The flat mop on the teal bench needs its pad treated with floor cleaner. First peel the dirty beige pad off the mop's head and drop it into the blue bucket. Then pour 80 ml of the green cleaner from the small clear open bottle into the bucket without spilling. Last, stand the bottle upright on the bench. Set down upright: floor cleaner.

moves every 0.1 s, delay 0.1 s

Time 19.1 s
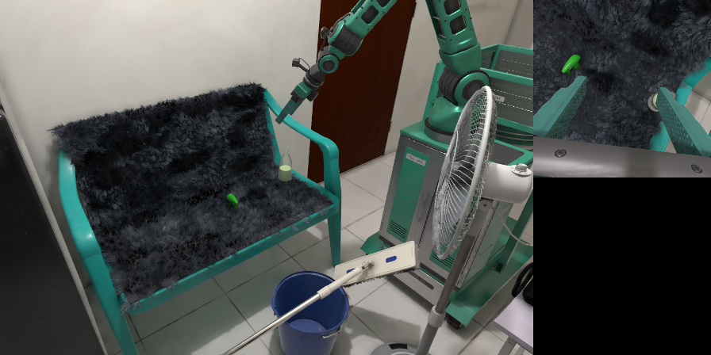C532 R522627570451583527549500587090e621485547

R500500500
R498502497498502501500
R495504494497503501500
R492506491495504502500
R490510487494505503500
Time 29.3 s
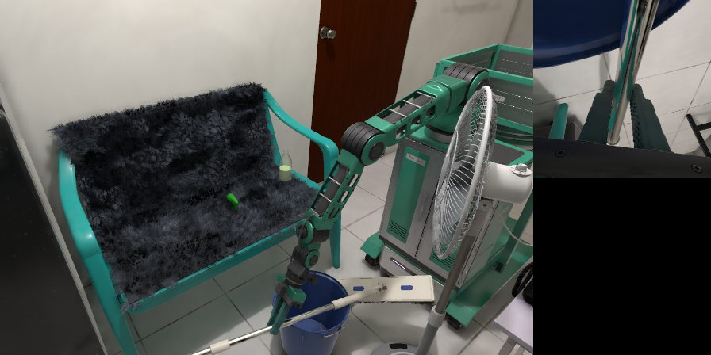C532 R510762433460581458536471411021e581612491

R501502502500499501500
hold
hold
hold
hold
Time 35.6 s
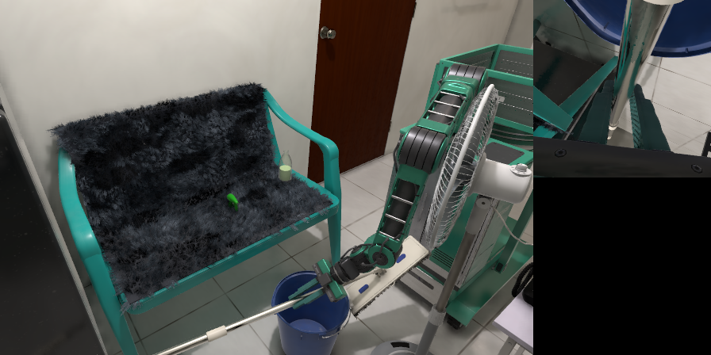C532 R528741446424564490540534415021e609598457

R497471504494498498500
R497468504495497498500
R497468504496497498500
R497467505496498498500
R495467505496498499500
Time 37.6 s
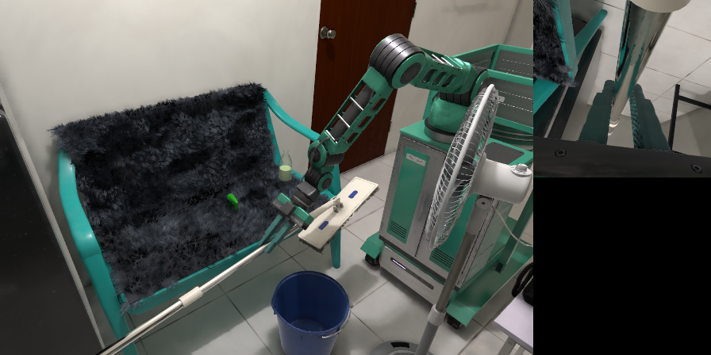C532 R503691458439568459565514425021e591549482

R501498500
R500497501
R497495502499500500500
R492494505499499500500
R483491509499498499500
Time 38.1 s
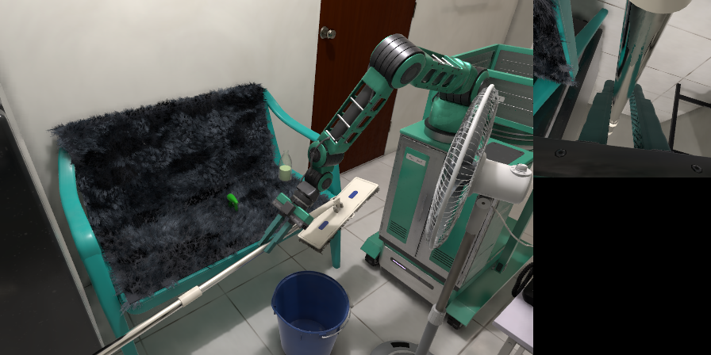C532 R503691458439568459565514426021e591549482

R478489511500498498500
R473486514500499498500
R472486515500499498500
R472488515499499498500
R473490514499498498500
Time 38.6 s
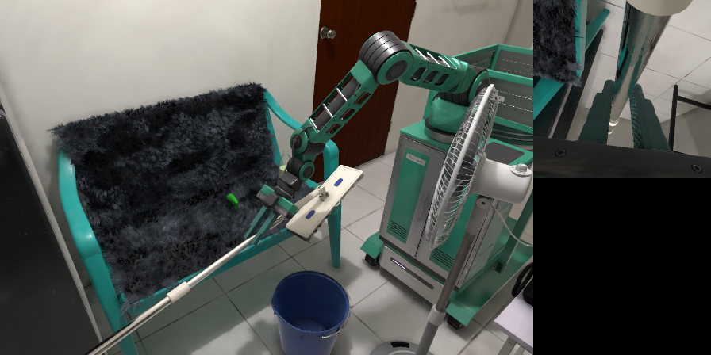C532 R491687463444571457569511428021e585548491

R474494513500498498500
R474497513500499498500
R475501513500500498500
R476503512500500498500
R476507511501500498500
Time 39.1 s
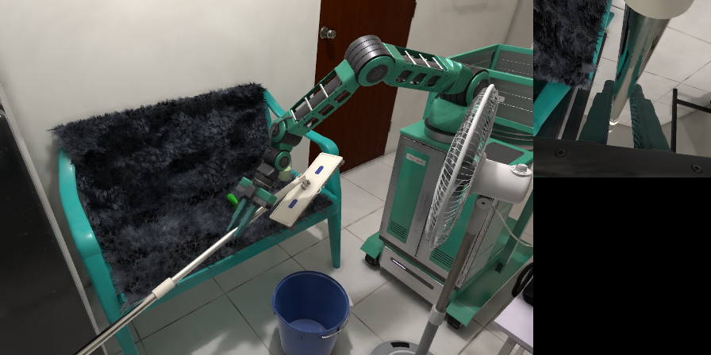C532 R477686470450574456572508431021e577554500

R477510511501499498500
R477511511500499498500
R477511511500499498500
R477511511500500498500
R478511511501500497500
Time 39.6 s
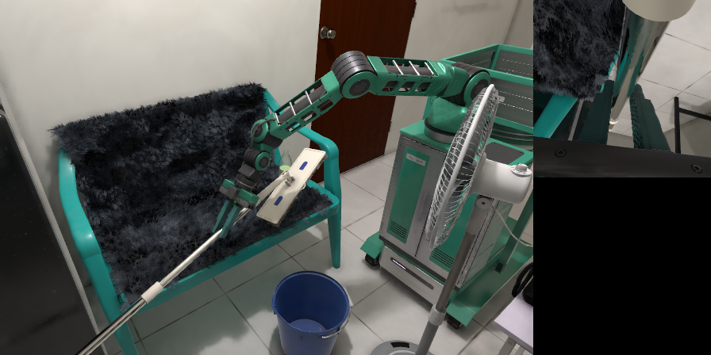C532 R465692475455578456574505433021e570567510

R478511511501500497500
R481510510500499498500
R487506508499499499500
R493502505
R498499503
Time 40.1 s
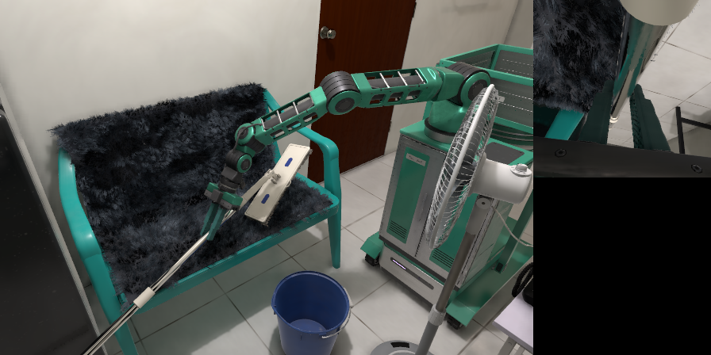C532 R454699480461582457575501434021e565584522

R501497501500500501500
hold
hold
R502497501500500500500
hold
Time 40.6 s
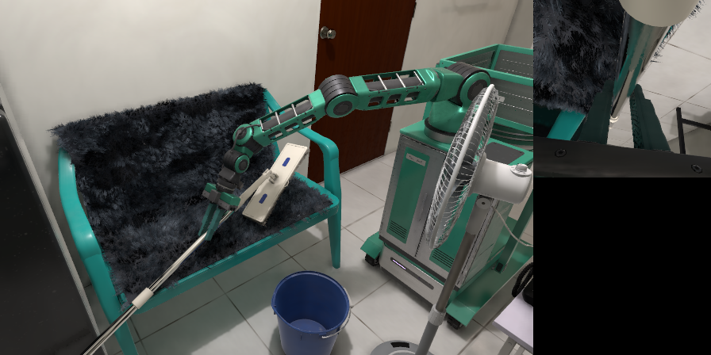C532 R453700480461582457575502434021e564586523

hold
R503499501500500500500
R503502501
R503508502
R503512502501500500500
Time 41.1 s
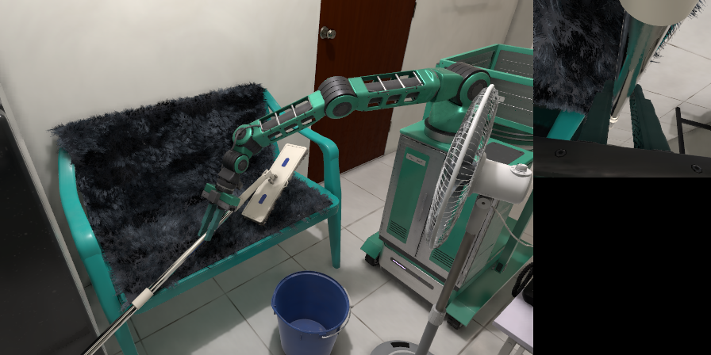C532 R452701480461581457576501435021e564588524

R503514502
R503513501501500501500
R503509502
R504507502
R504507503
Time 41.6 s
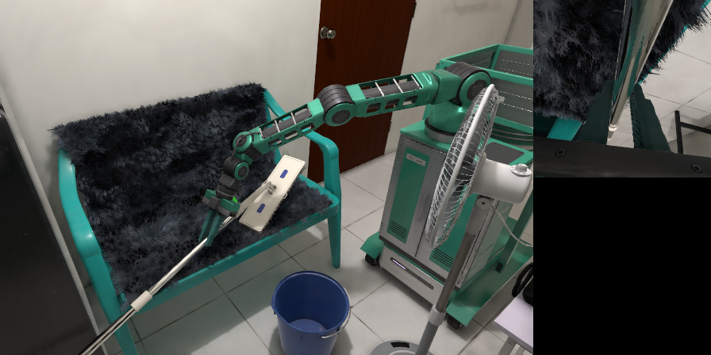C532 R452707480461581457577502436021e564595526

hold
hold
hold
hold
R504502503502502500507
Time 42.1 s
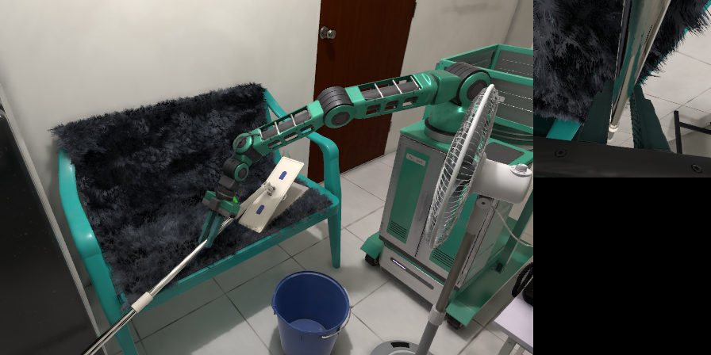C532 R452708480461581456577502436021e564597527

hold
R504503504502501500500
R503503505
R502504506502500501500
R501505507502499502500
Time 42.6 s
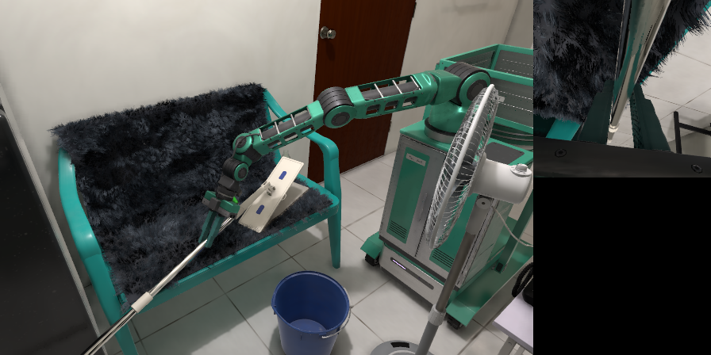C532 R452708480462581456577502436021e564597527

R501507508503499503500
R501508509503499503500
R502506506502498503507
R502505506502498502500
R502505506502498502507
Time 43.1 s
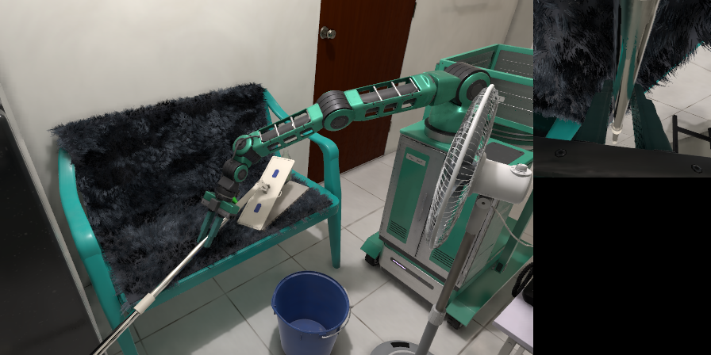C532 R450711483460581457579507440024e564600529

R502504505501498503500
R501504505501498503500e505537515
R502505506501498503500e506537515
R502504506501498503500e506533513
R503505506501498504507e505528510
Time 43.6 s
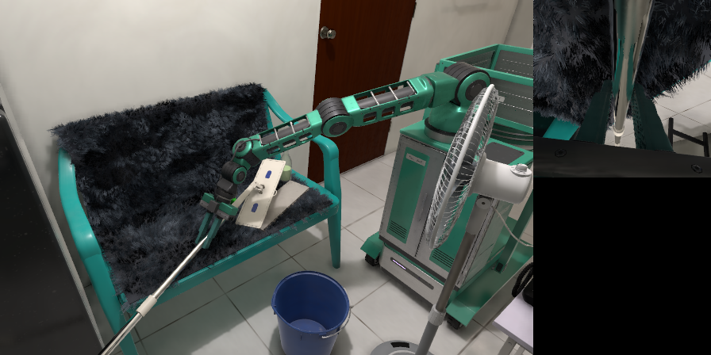C532 R448714485459579455583512445024e565610535

R502504505501499503500e505525508
R503504503501498503500e505524507
R504501503e505523506
R504501503500500502507e506522502
R505497502e506521500
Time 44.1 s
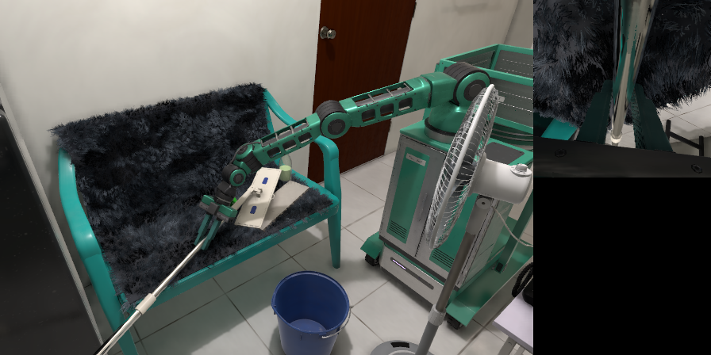C532 R446717487457578455584515447024e565612538

R506496501e505520499
Re506520498
Re505520499
Re505520499
Re505520500
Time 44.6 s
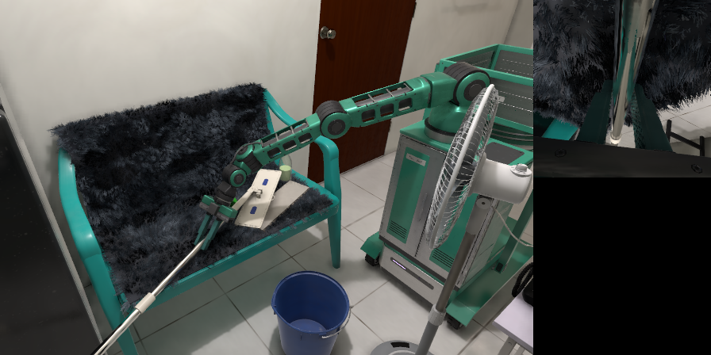C532 R446717487457578455584516447023e565612538

Re505520500
Re505520500
Re505520499
Re505520499
Re505520500
Re505520500
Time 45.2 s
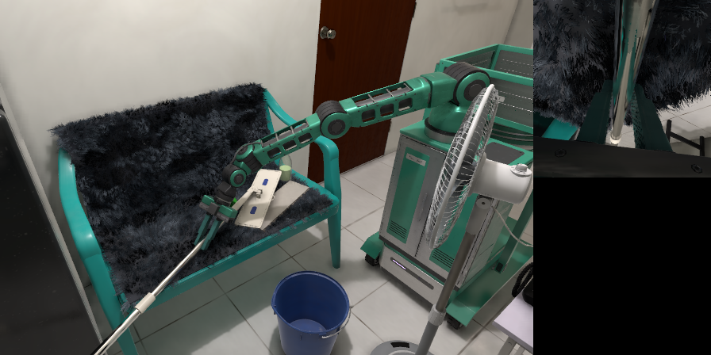C532 R446717487457578455584516447023e565612538

Re505520500
Re505520500
Re505520500
R507495500e503512499
R508496501e503511500
R508497502498501501500e504515502
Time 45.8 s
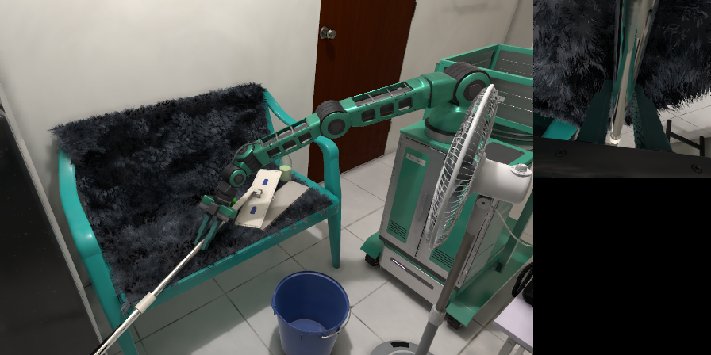C532 R446717487457578455584516447023e565611538

R506498503e504520504
R506500502498501500510e504521505
R506499501499501500509e505521503
hold
hold
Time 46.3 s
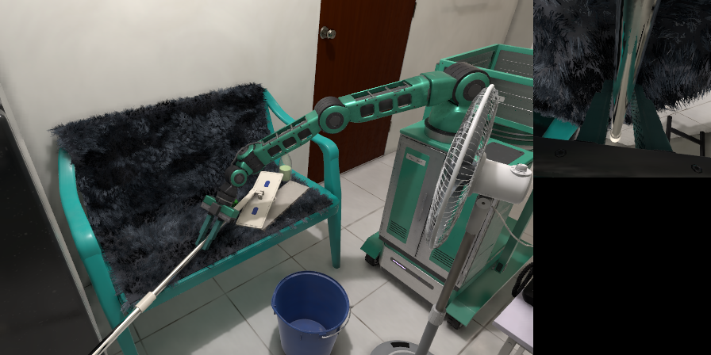C532 R447718488456576453583514446023e564609540

hold
hold
hold
hold
hold
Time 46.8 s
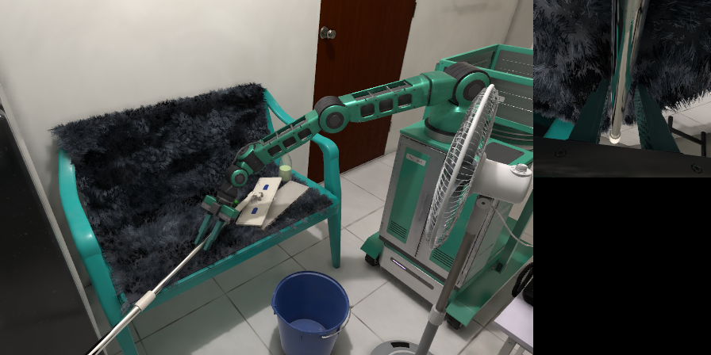C532 R447718488456576453583515446032e564608540

hold
hold
hold
R506493501
R508488504
